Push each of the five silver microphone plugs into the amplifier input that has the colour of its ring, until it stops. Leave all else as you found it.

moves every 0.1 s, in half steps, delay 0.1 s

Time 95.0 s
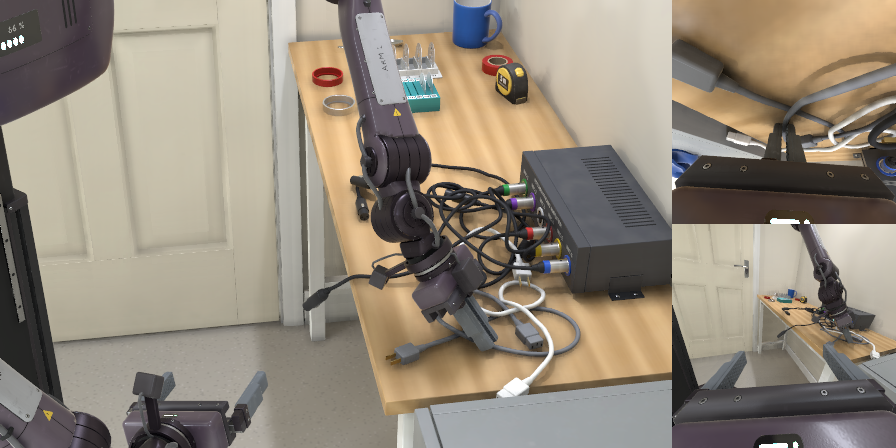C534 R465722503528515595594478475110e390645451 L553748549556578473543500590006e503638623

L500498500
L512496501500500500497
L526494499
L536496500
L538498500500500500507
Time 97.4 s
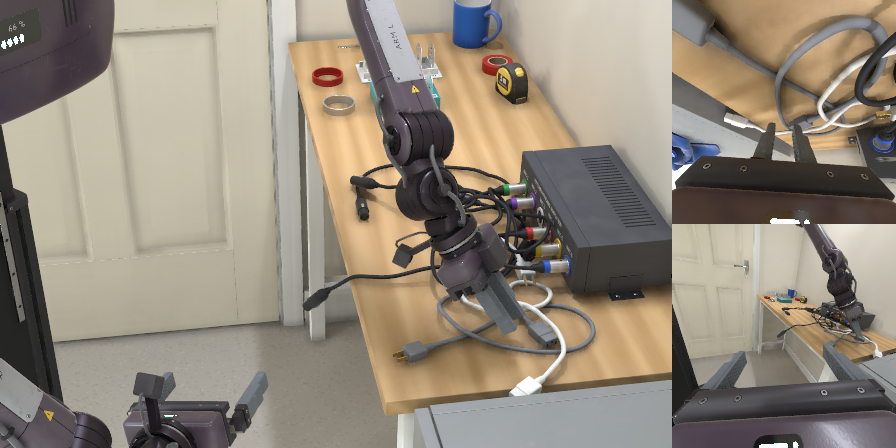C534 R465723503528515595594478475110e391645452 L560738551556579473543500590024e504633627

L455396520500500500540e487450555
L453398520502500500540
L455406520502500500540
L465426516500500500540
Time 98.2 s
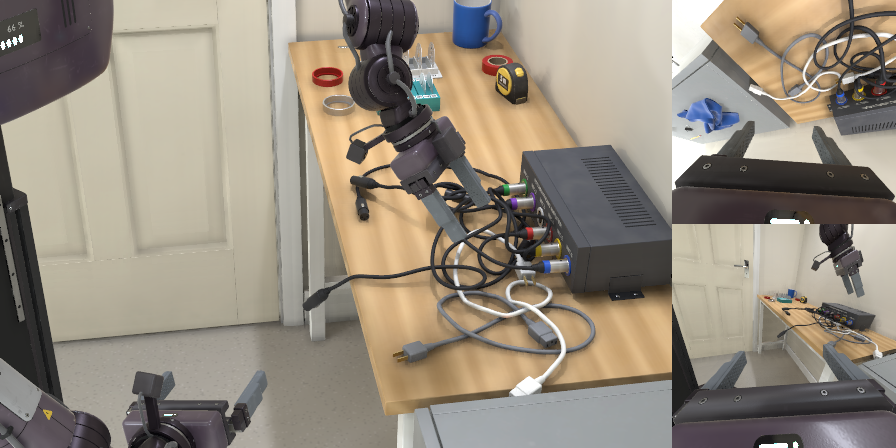C534 R465722503528515595594478475110e390646451 L545703558556578473543500590089e497618648

hold
hold
hold
hold
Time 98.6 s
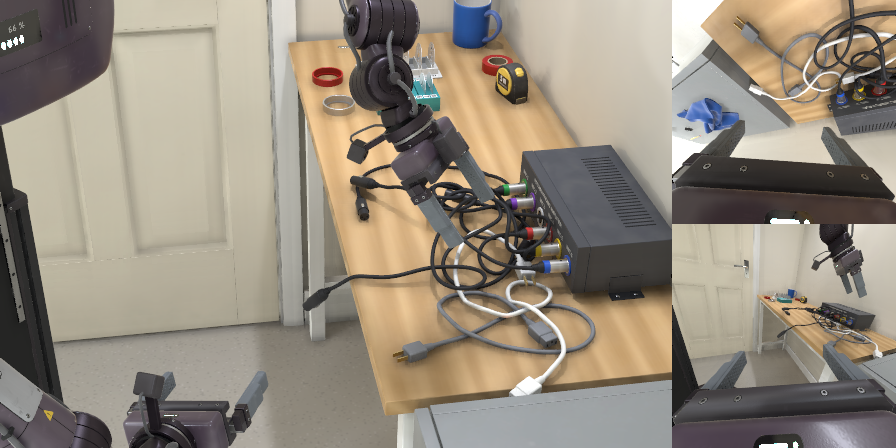C534 R465722503528515595594478475110e390645451 L546703558556579473543500590110e497618648

hold
hold
hold
hold
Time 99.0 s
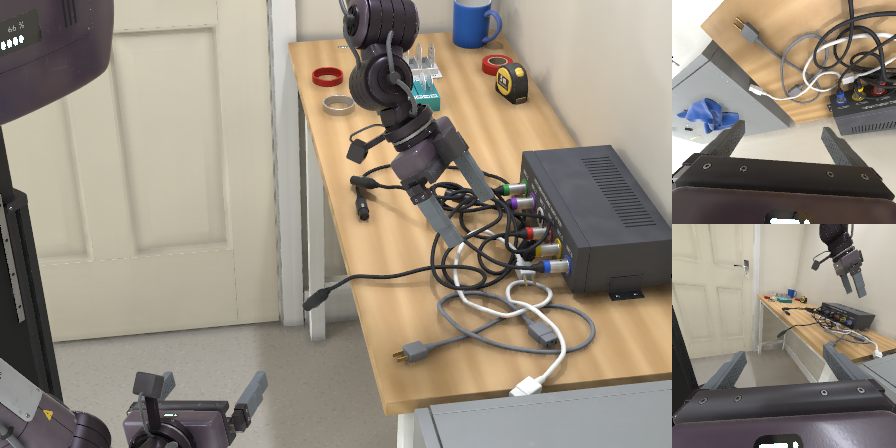C534 R465722503528515595594478475110e390645451 L545703558556579473543500590110e497618648

hold
hold
hold
hold
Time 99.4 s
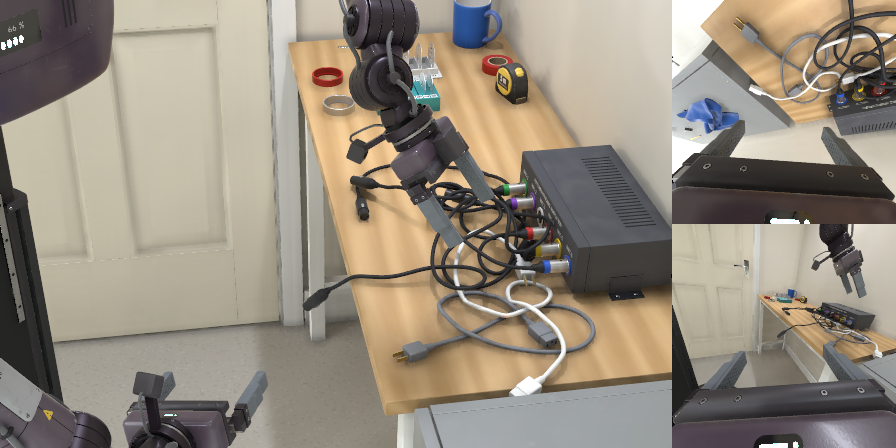C534 R465722503528515595594478475110e390645451 L545703558556579473543500590110e497618648

hold
hold
hold
hold
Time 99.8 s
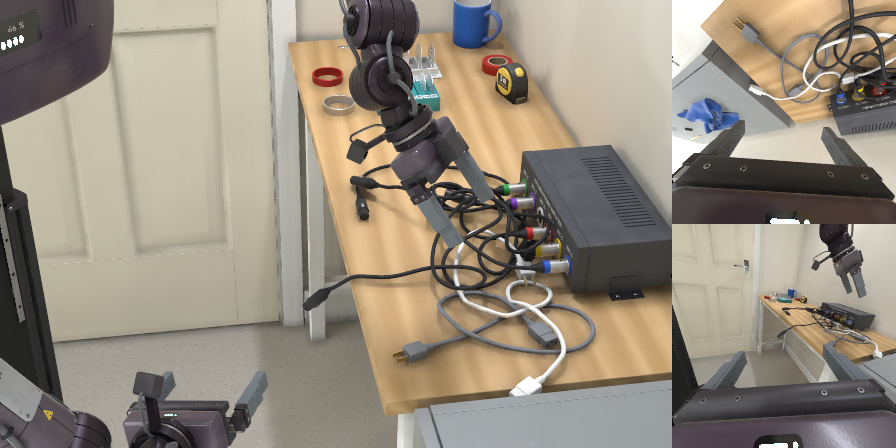C534 R465722503528515595594478475110e390645451 L545703558556579473543500590110e497618648

hold
hold
hold
hold
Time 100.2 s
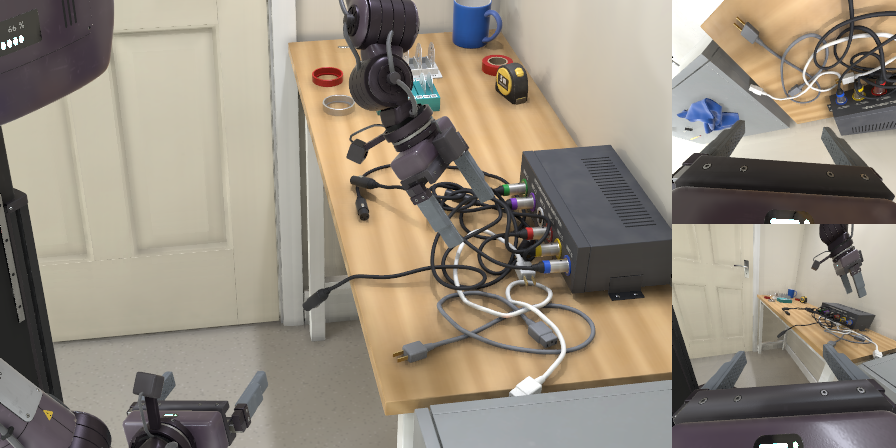C534 R465722503528515595594478475110e390645451 L545703558556579473543500590110e497618648

done
